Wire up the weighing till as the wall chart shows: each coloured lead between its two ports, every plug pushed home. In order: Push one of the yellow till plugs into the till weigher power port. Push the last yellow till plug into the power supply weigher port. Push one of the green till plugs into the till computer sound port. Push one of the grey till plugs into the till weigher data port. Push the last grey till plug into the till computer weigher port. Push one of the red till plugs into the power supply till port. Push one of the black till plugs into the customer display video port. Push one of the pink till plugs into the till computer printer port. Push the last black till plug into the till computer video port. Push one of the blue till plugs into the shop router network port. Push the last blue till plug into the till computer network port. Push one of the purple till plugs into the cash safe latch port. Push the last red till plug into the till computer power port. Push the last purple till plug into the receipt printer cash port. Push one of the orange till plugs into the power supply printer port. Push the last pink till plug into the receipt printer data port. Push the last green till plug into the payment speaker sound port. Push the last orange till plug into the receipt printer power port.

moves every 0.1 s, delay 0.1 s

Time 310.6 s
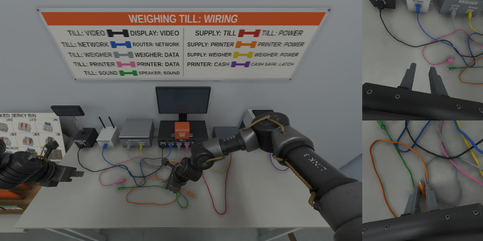C542 R484667320452586514527499596014e573577321 L396634316507591541598500483030e345549253 E500542

hold
hold
hold
R500494498
R501485498
R503471501499504500500
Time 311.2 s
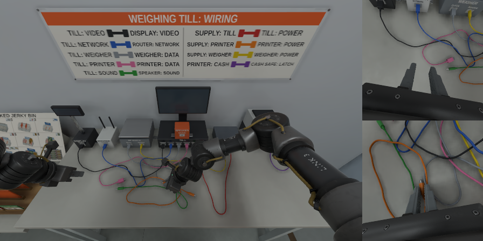C542 R484666320452586514527499596010e573577321 L396634316507591541598500483030e345549253 E500542

R508460502499509499500e503467507
R519454502500513499500e511461507
R531454502500515500500e520461503
R545463506500516500500e534465500
R554472510500517500500
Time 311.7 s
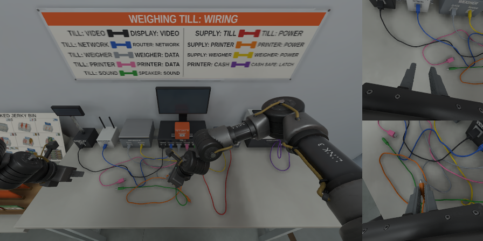C542 R491648320454587521541500591010e578563323 L396634316507591541598500483030e345549253 E500542

R559483513500517500500
R560490515500517500500
R561495517500517499500
R560498517500517499500
R561501517500517500500e550494477
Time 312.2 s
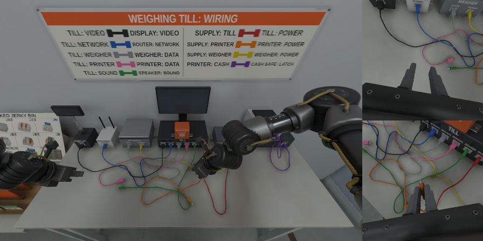C542 R518639326462586533565500576010e601554318 L396634316507591541598500483030e345549253 E500542

R561503517500517500500e548498473
R561505517500517500500e548501472
R561509516500517500500e544504469
R560513516500517500500e539507468
R559516515500517500500e536510468
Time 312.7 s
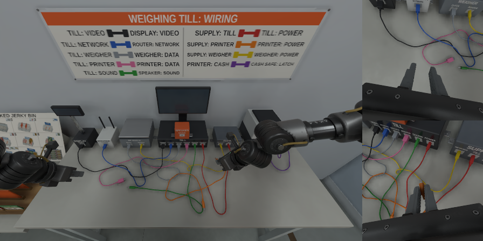C542 R548641334473586542584500554010e625553305 L396634316507591541598500483030e344549253 E500542

R558521515500517499500e530513471
R554525517500516499500e522514476
R547528525500517500500e512514486
R538528533500517500500
R524523537501517500500
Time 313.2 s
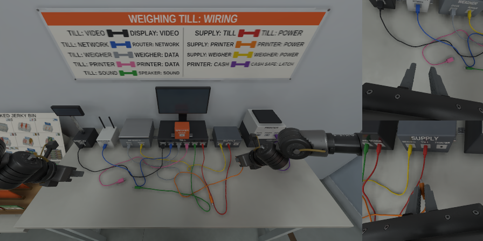C542 R576651343486587548596500528010e638559292 L396634316507591541598500483030e344549253 E500542

R511516535501516500500
R503509527501514500500
R500505519500512499500
R499502510
hold
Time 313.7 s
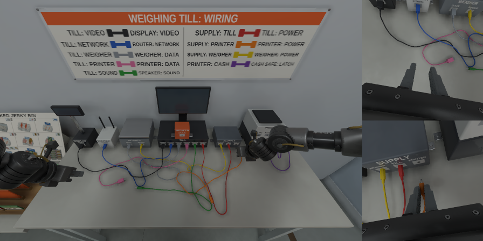C542 R583659358499587550600500502010e631564298 L396634316507591541598500483030e345549253 E500542

R501500500
hold
hold
hold
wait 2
R501500505
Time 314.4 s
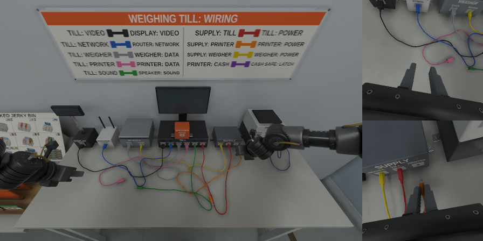C542 R582660359500587550600500500010e630564299 L396634316507591541598500483030e345549253 E500542

R501500511
R500500516
R500500518
R500500515
R500500511
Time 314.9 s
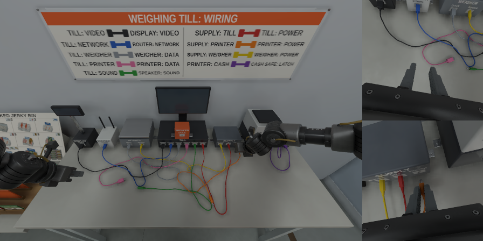C542 R583660364500587550600500500010e628565301 L396634316507591541598500483030e345549253 E500542

R500499507
R500499506
R500499506
R500500506
R500500507e496496504
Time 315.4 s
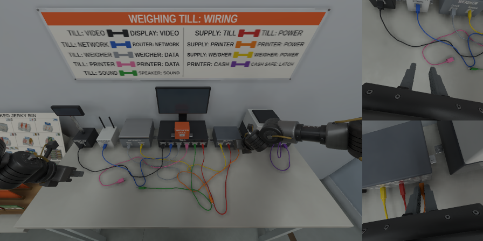C542 R583660368500587550600500501010e626565303 L396634316507591541598500483030e345549253 E500542

R500500508e497497503
hold
hold
hold
hold
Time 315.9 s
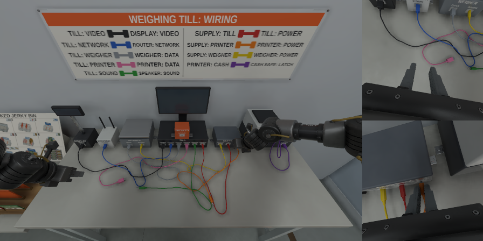C542 R583660370500587549600500501010e625564304 L396634316507591541598500483030e345549253 E500542

R500500509
R500500511
R500500513
R500500513
hold
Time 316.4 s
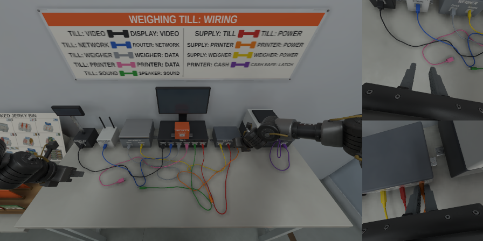C542 R583660371500588548600500501010e624564305 L396634316507591541598500483030e345549254 E500542

hold
R500500507
R500500503
R500500501
R500500499
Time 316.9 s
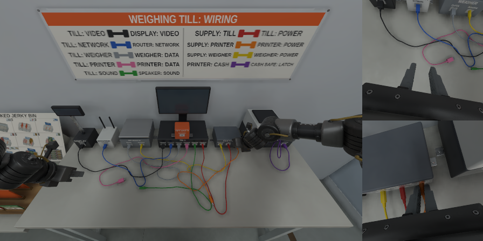C542 R583660370500587549600499500010e624564304 L396634316507591541598500483030e345549253 E500542

R500500499
hold
hold
R500500499500500501500
hold
hold
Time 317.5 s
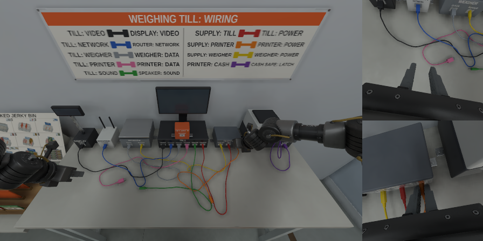C542 R583660370500587550600500500010e625565303 L396634316507591541598500483030e345549253 E500542

hold
hold
R500500498500500500512
hold
hold
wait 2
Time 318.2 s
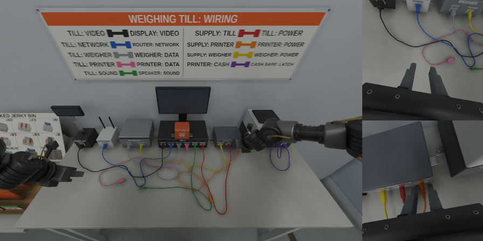C542 R583660370499586550600500500022e625565303 L396634316507591541598500483030e345549253 E500542

hold
R500497498 L502501501500502500500
R500492494 L506504501501507500500
R501485487 L511508502501512500500
R502479480499499500500 L516511503502516499500
R505475471498497500508 L520513504502518499500
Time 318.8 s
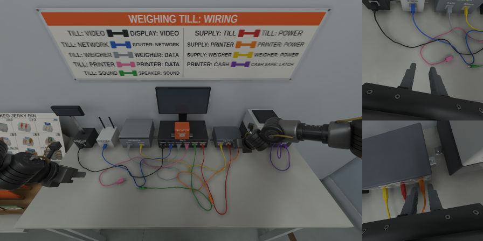C542 R583657367499586550600501500022e627563302 L398636317510591541597501475030e345550253 E500542

R512474463498496500500 L523515504502519499500
R519476457498496499500e530480471 L524516505502519499500
R524479455497496500500 L524516504502519499500e505508515
R525482455497496500500 L524516504501518499500e505509517
R527485453497496500500 L523517504501518498500e506509518
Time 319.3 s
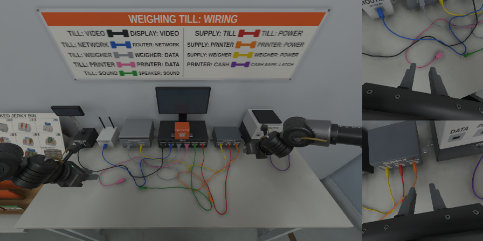C542 R589645350497588548600500506030e640554290 L409643319524589538584501446030e347553260 E500542

R528485454498496500500 L522517504501518498500
R529487454498496500500 L521518503502519498500
R528486457498496500500 L519518503502519498500
R524488460497496499500 L513519501501519499500e506513512
R519490468497496499500 L508517500501517499500
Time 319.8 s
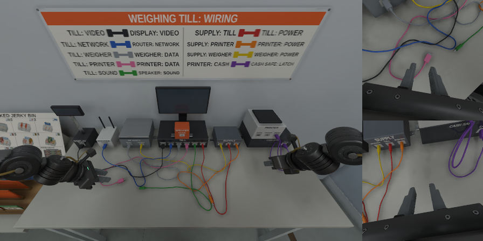C542 R602638327494589545599500513030e655551265 L420652321538588530563500422030e350557269 E500542

R514493477498497500500 L504514499501514498500
R509496486499498500500 L501509499501509499500
R505498493499499500500 L500504499500505500500
hold
hold
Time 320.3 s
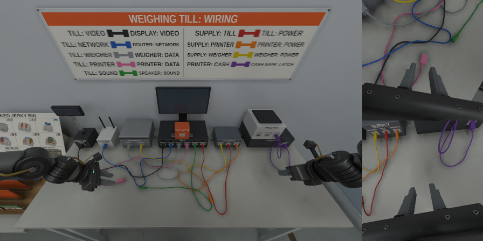C542 R609634317492590542598500517030e659552250 L422658321544587523545500411030e352561272 E500542

hold
L504503502
L509506504500501500500
L514510506
L514513507500502500500
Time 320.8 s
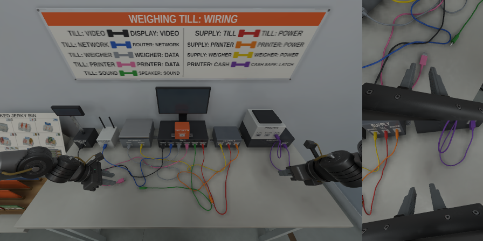C542 R609634317492591542599500517030e660552251 L424659321545587522544500410030e353561274 E500542

L511516505
L506516503500502500500
L502514500
L501509500
L500505499
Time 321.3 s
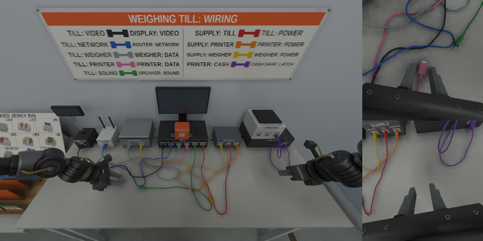C542 R609634317492591541599500517030e659552250 L428666323545587521542500409030e357566280 E500542

hold
hold
L500500500500500499470
hold
L499500500500500500500
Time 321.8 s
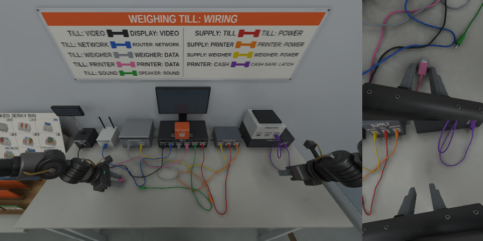C542 R609634317492591542599500517030e659552250 L428667323545587521542500409030e358567280 E500542

hold
hold
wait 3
L500495500
L500491500
L501485500
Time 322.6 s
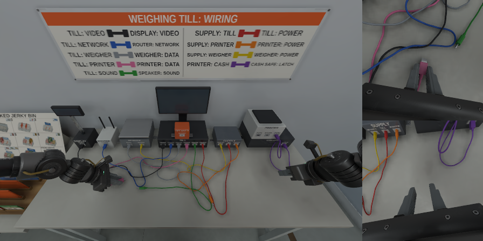C542 R609634317492591541599500517030e659552250 L428667323545587521542500409016e357567280 E500542

L501481500500499500500
L502477500500495500500
L503477499500491500500
L507478498500487500500
L510479498500484500500e499490501
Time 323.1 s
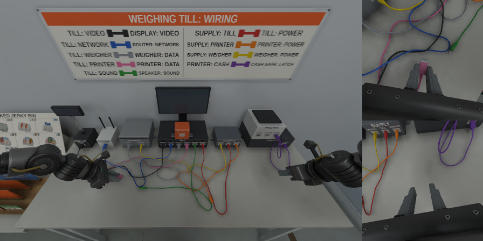C542 R609634317492591541599500517030e659552250 L429659323544587523546500411016e355562277 E500542

L513480497500482500500e501493504
L515482497500481500500e504495509
L517484496500481500500e508498514
L517486495500482500500e514495521
L518486494500482500500e518492528
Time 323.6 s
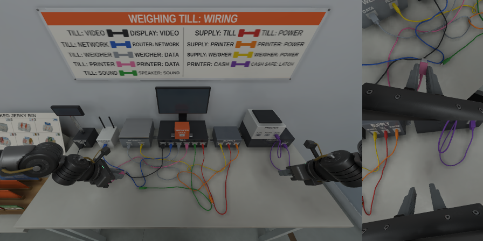C542 R609634317492591541599500517030e659552250 L435648322535587536571500430016e356559280 E500542

L517486494499482500500e524490533
L516487495499482500500
L513489496500482500500
L510492497500484501500
L507494498500487501500
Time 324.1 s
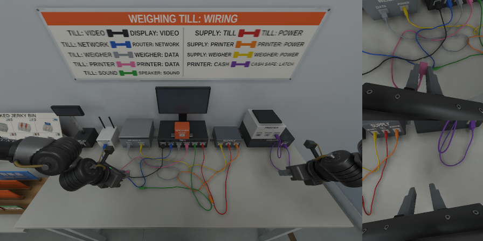C542 R609634317492591542599500517030e659552250 L443641319523587544589499455016e368554296 E500542

hold
L501499500500497500500
hold
hold
hold
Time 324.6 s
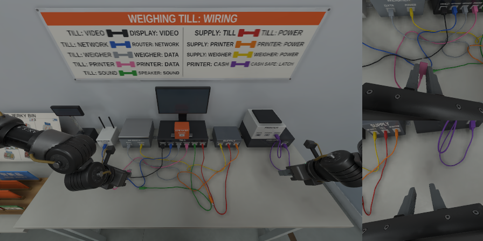C542 R609634317492591541599500517030e659552250 L445640319517587547594500466016e378550305 E500542

hold
B500500498
B500500491
B500500481
B500500470
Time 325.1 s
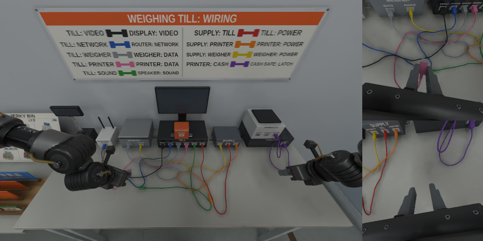C542 R609634317492591541599500517030e659552250 L445640318518587547594500465016e378550305 E500542

R502500499 B500500461
L502500500 B500500452
R501500499 B500500444
R500500499 B500500436
B500500430
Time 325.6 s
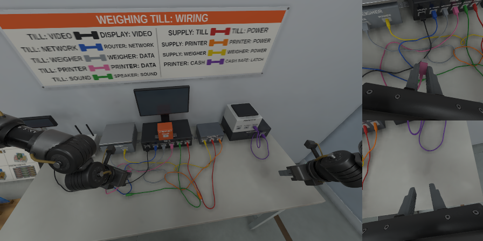C542 R609634316492591541599500517030e659552250 L445640319518587547594500465016e379550305 E500542

R501500499 B500500425
R501500499 B500500421
L501499500 B500500419
B500500417
B500500416
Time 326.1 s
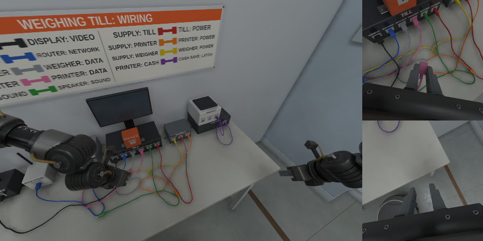C542 R609634316492591541599500517030e659552249 L445640319518587547594500465016e379550305 E500542

L500500500 B500500418
B500500421
B500500424
B500500429
B500500434
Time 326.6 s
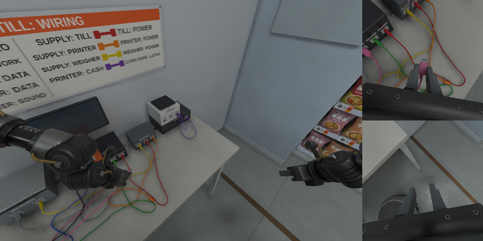C542 R609634316492591541599501517030e659552249 L445640319517587547594500465016e379550306 E500542

B500500443
L499500499 B500500450
B500500459
R499500501 B500500468
R498500501 L499500500 B500500478
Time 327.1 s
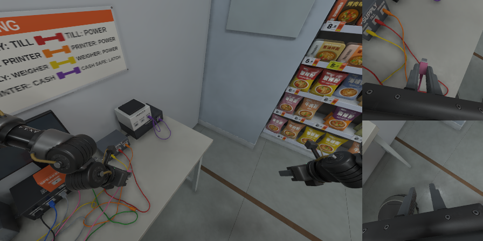C542 R609634316492591542599501517030e659552249 L445640319517587547594500465016e379550305 E500542

B500500488
L498500500
R499499501
hold
hold
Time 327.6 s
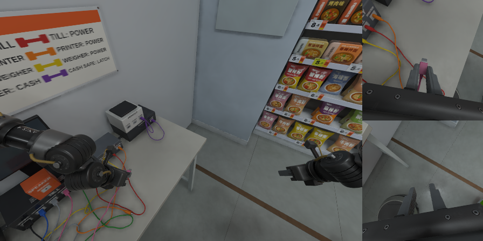C542 R609634316492591542599500517030e659552250 L445640319517587547594500465016e378550305 E500542

hold
hold
hold
hold
hold
hold
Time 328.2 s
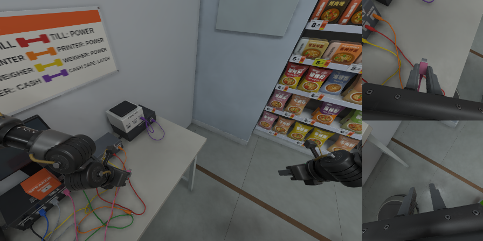C542 R609634317492591542599500517030e659552250 L445640319518587547594500465016e378550305 E500542

L501499506500495500500
L501499513500489500500
L503499523500484500500e536487524
L504499531500481501500e541490525
L506499538500479501500e543489523
